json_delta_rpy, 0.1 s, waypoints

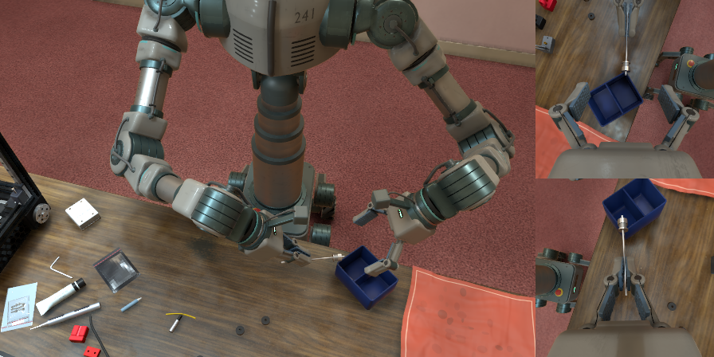R 480 115 79, -15 64 -75, 98 21 -2, 2. L 456 224 107, 14 -61 -78, -97 -22 -1, 96. Base. Camera 890 121 793, -64 -11 -76, -16 99 -1

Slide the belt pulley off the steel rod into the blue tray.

{"right": {"position": {"x": -1.2, "y": 11.8, "z": 0.3}, "rotation": {"roll": 0.3, "pitch": -0.2, "yaw": -0.1}, "grip": 0.00}, "left": {"position": {"x": 0.0, "y": -4.6, "z": -7.6}, "rotation": {"roll": 0.4, "pitch": 0.1, "yaw": 0.5}}}
